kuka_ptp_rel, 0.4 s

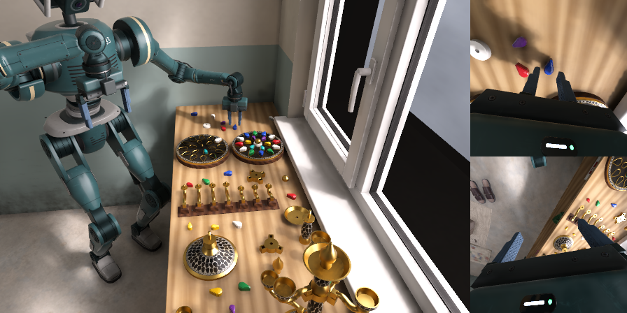R joints 113 38 -91 108 -68 97 -108, 397 -128 1060, 0 0 -100, 0 100 0, 110. L joints -17 45 25 98 -131 96 113, 297 525 728, 1 -1 -100, 83 56 0, 34. Torso joints 348. Base. Camera 1205 -528 1505, -53 62 -57, 76 65 0

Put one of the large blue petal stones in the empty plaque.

L: PTP_REL {A1 0.45, A2 -0.82, A3 -1.76, A4 -1.65, A5 -1.61, A6 -2.00, A7 0.45}
